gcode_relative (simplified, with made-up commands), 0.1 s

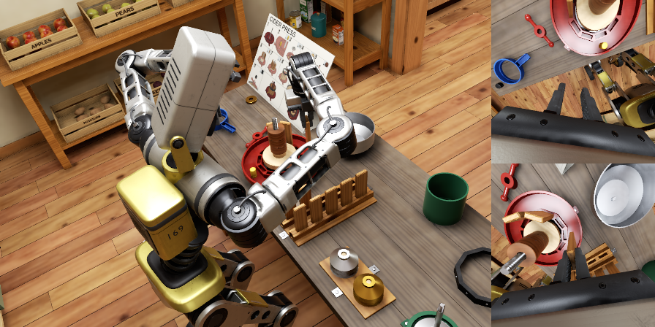R 472 36 201, 0 0 -100, 85 -53 0, 10. L 280 240 231, 0 0 -100, -68 -73 0, 30. Base. Camera -253 -817 1139, 36 63 -69, 78 -61 -16

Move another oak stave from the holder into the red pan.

T1 G91 G1 X-0.8 Y9.2 Z1.0 A0.3 B-0.1 C4.1 S0.0
